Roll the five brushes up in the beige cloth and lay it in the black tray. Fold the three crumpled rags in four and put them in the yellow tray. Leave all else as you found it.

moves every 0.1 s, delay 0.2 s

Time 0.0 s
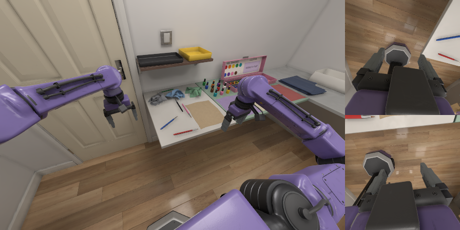C544 R574611345500600500589500545094e624582282 L444602344500600500589500545094e428535262 E474543

hold
E491499
E468496
E435491
E401486
E374482
E359480
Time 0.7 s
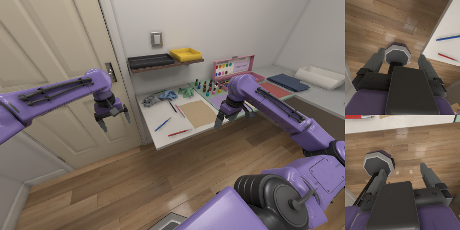C543 R562611352500600500584500554094e617583295 L432603337500600500584500554094e425535254 E468543

E357480
E370482
E395485
E431490
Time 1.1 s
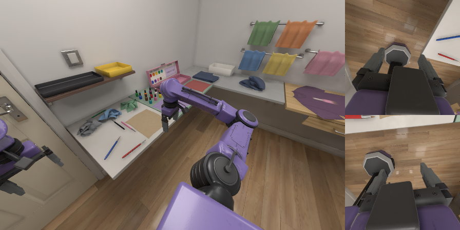C538 R488613364500600500543500590094e565584345 L386604284500600500543500590094e423537209 E436538

hold
hold
hold
hold
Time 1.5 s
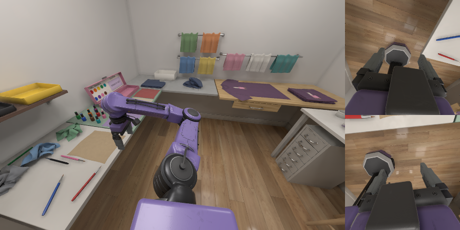C535 R440614350500600500508500600094e519585360 L373606238500600500508500600094e435538182 E415535

hold
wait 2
E509502
E530506
E560511
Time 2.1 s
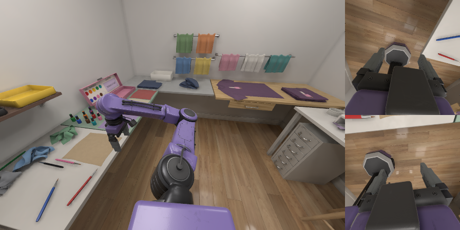C535 R438614349500600500507500600094e517585360 L373606236500600500506500600094e436538181 E414535

E592516
E621521
E643525
E657527
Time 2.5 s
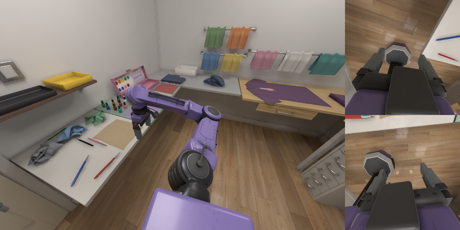C539 R480612363500600500538500592094e559584348 L383604277500600500538500592094e424537205 E433538

E663528
E659528
E646526
E624522
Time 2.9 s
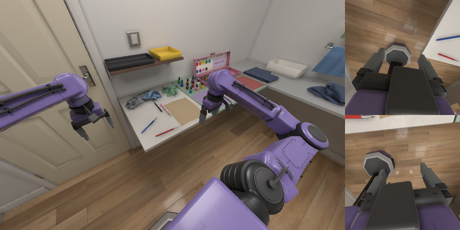C544 R559610353500600500583500556094e616582297 L430602335500600500583500556094e425535253 E466544

E595516
E560510
hold
hold
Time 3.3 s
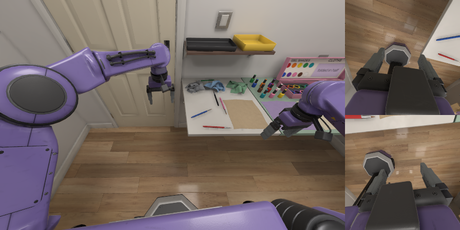C550 R613608310500600500600500507094e635580233 L492600358500600500600500508094e446533288 E496549

hold
hold
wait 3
B500500498
B500500492
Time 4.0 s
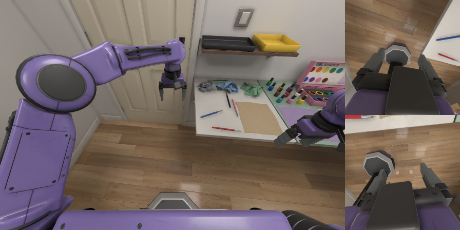C550 R618608302500600500600500501094e635580224 L501600358500600500600500501094e451533292 E500550

B500500483
B500500474
R501500499 B500500467
B500500460
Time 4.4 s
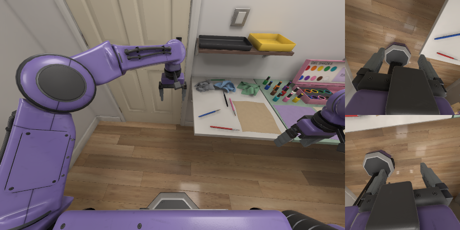C550 R618608302500600500600500500094e635580225 L501600358500600500600500501094e450533292 E500550

L501500500 B500500453
R500500499 B500500446
B500500440
R501500499 L501500499 B500500435
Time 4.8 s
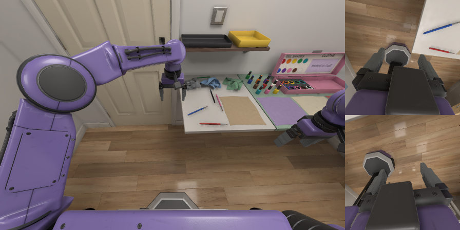C550 R618608302500600500600500501094e635580226 L501600358500600500600500501094e449533291 E500550

B500500430
B500500425
B500500421
R500500499 L501499500 B500500418
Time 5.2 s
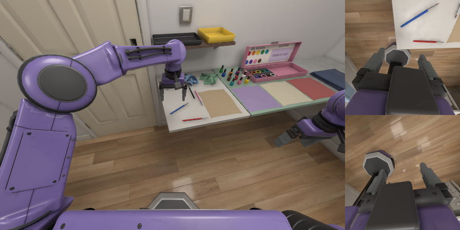C550 R619608302500600500600500501094e635580227 L501600358500600500600500501094e449533291 E500550

B500500416
B500500414
B500500413
B500500413
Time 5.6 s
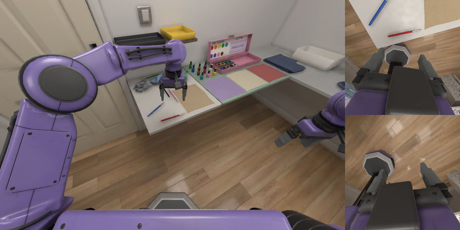C550 R619608301500600500600500500094e634580228 L502600358500600500600500501094e449533291 E500550

B500500414
B500500415
B500500418
B500500421
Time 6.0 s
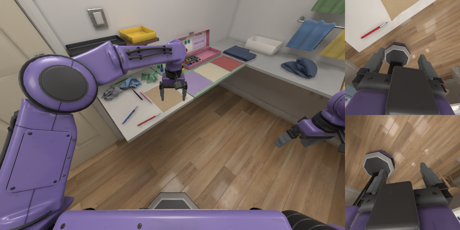C550 R619608301500600500600500501094e634580228 L502600358500600500600500501094e449533291 E500550

B500500424
B500500428
B500500433
L499500500 B500500439
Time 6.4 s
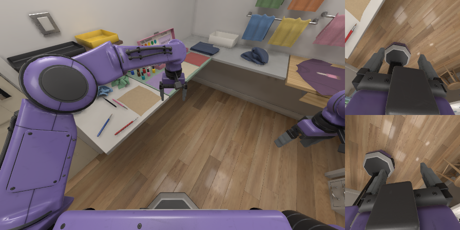C550 R619608301500600500600500501094e634580227 L502600358500600500600500501094e449533291 E500550

B500500445
B500500452
R499499501 B500500459
L499500500 B500500467
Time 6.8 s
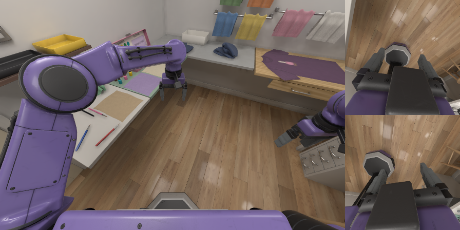C550 R619608301500600500600500501094e634580226 L501600359500600500600500501094e450533292 E500550

L498500500 B500500474
B500500482
R499500500 B500500490
R499500501 B502500497
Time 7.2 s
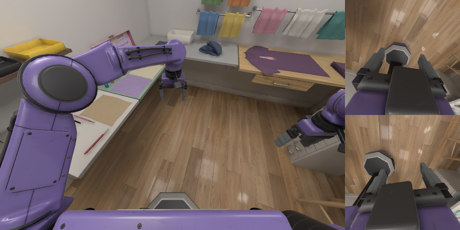C550 R618608302500600500600500501094e635580225 L501600358500600500600500501094e450533292 E500550

L499500500 B509500500
B520500500
B532500500
B543500500
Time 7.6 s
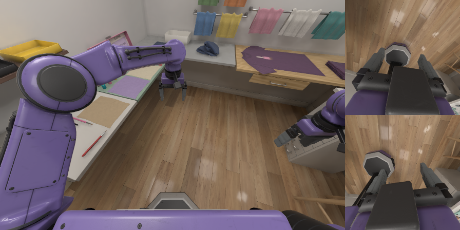C550 R618608302500600501600500501094e635580224 L501600359500600501600500501094e451533293 E500550

B552500501
B559500500
B564500500
B567500500
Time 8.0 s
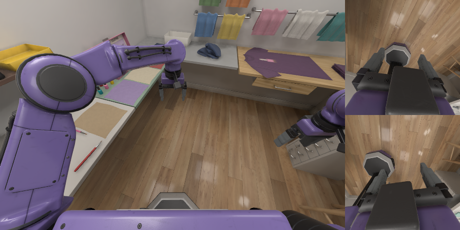C550 R618608302500600500600500501094e635580221 L501600359500600500600500501094e451533290 E500550

B569500500
B569500500
B566500500
B560500500
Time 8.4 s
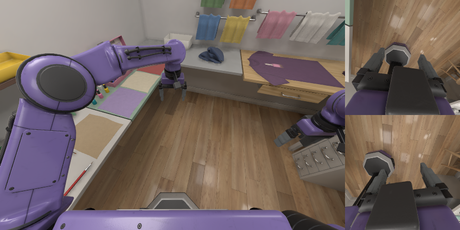C550 R618608302500600500600500501094e635580220 L501600358500600500600500501094e451533289 E500550

B553500500
B545500500
B536500500
B525500500
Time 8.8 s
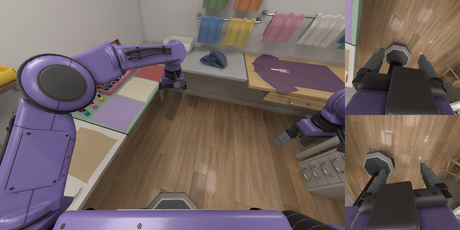C550 R618608302500600500600500501094e635580221 L501600358500600500600500501094e451533289 E500550

B513500500
B505500504
B506500515
B512500532
